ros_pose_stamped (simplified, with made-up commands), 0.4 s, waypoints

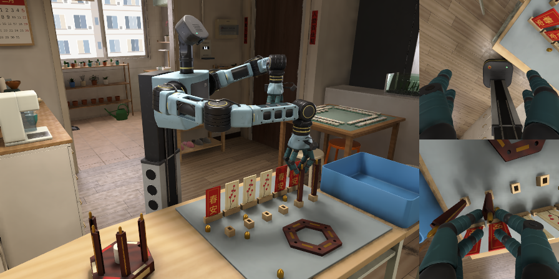R 582 -170 155, 0 0 -100, -77 -64 0, 17, tips 19 -16 131, 19 17 131, -19 16 131, -19 -17 131. L 430 131 291, 0 0 -100, 0 -100 0, 112, tips 19 66 131, 19 -66 131, -19 -66 131, -19 66 131. Base. Camera 677 -1262 620, -36 88 -32, 93 37 -1
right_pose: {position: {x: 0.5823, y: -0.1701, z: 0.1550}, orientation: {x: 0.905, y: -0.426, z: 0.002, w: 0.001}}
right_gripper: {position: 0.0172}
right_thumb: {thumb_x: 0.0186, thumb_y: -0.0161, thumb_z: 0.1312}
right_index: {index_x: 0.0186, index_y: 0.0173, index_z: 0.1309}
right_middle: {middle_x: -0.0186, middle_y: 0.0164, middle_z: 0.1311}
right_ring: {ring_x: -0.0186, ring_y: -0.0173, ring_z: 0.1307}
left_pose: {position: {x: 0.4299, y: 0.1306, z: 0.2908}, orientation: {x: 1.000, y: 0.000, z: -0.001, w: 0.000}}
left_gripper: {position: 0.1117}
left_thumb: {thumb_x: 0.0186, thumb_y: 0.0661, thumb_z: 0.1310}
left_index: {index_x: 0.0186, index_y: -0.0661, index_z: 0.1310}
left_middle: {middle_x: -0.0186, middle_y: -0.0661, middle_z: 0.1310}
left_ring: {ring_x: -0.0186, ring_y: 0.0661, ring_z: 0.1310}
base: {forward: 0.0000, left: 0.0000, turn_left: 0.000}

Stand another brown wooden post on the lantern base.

right_pose: {position: {x: 0.5823, y: -0.1700, z: 0.1548}, orientation: {x: 0.905, y: -0.426, z: 0.002, w: 0.001}}
right_gripper: {position: 0.0000}
right_thumb: {thumb_x: 0.0186, thumb_y: 0.0029, thumb_z: 0.1233}
right_index: {index_x: 0.0186, index_y: -0.0105, index_z: 0.1186}
right_middle: {middle_x: -0.0186, middle_y: -0.0111, middle_z: 0.1185}
right_ring: {ring_x: -0.0186, ring_y: 0.0103, ring_z: 0.1191}
left_pose: {position: {x: 0.4297, y: 0.1305, z: 0.2908}, orientation: {x: 1.000, y: 0.000, z: -0.001, w: 0.000}}
base: {forward: 0.0000, left: 0.0001, turn_left: 0.000}
